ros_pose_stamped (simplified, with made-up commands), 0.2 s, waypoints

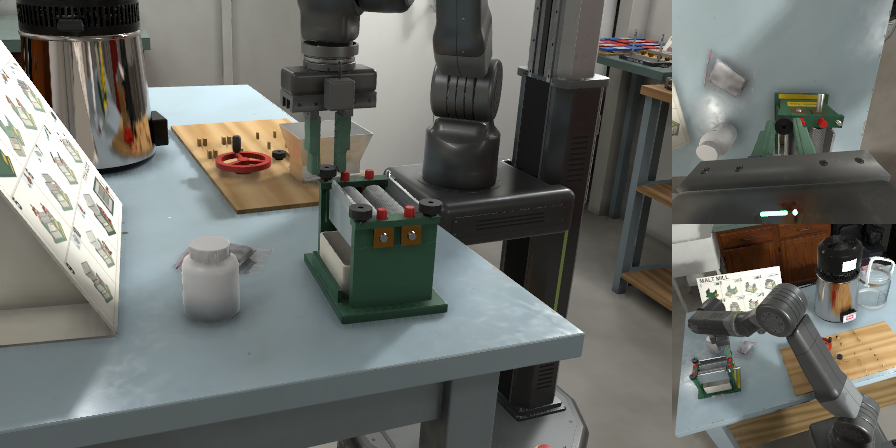R 484 369 974, 0 0 -100, -100 -1 0, 25. Base. Camera 823 1241 1256, -35 -86 -36, -93 37 3
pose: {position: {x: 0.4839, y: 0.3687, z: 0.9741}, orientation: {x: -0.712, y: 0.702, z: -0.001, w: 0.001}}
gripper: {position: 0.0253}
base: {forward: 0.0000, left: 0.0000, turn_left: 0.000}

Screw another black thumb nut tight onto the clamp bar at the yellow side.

pose: {position: {x: 0.4834, y: 0.3684, z: 0.9741}, orientation: {x: -0.528, y: 0.849, z: -0.001, w: 0.000}}
gripper: {position: 0.0403}
base: {forward: 0.0001, left: 0.0000, turn_left: 0.000}
